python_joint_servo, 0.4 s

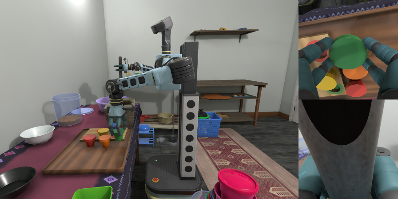R joints -40 69 47 133 52 -19 118, 523 -323 1078, 95 31 -5, 31 -95 0, 0, tips 19 12 115, 19 -17 84, -19 -20 80, -19 10 103. L joints 94 106 -109 126 80 -78 -76, 310 429 793, 0 0 -100, 12 99 0, 41, tips 19 28 130, 19 -29 131, -19 -30 131, -19 30 131. Torso joints 605. Base. Camera 118 1118 1106, 5 -97 -22, -100 -5 -2
right.servo_j([-0.706, 1.205, 0.819, 2.316, 0.908, -0.327, 2.060])
right.gripper.move(0.000)
right.move_thumb(0.019, 0.012, 0.115)
right.move_index(0.019, -0.017, 0.084)
right.move_middle(-0.019, -0.020, 0.080)
right.move_ring(-0.019, 0.010, 0.103)
left.servo_j([1.639, 1.857, -1.901, 2.192, 1.396, -1.365, -1.333])
left.gripper.move(0.041)
left.move_thumb(0.019, 0.028, 0.130)
left.move_index(0.019, -0.029, 0.131)
left.move_middle(-0.019, -0.030, 0.131)
left.move_ring(-0.019, 0.030, 0.131)
torso.move(0.605)
base.move(0.000, 0.000, 0.000)

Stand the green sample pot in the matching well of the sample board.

right.servo_j([-0.718, 1.225, 0.851, 2.318, 0.946, -0.364, 2.050])
right.move_thumb(0.019, 0.025, 0.104)
right.move_index(0.019, -0.021, 0.085)
right.move_middle(-0.019, -0.023, 0.084)
right.move_ring(-0.019, 0.018, 0.092)
left.servo_j([1.714, 1.581, -1.843, 2.032, 1.508, -1.455, -1.375])
left.gripper.move(0.027)
left.move_thumb(0.019, 0.019, 0.128)
left.move_index(0.019, -0.013, 0.127)
left.move_middle(-0.019, -0.014, 0.127)
left.move_ring(-0.019, 0.014, 0.127)
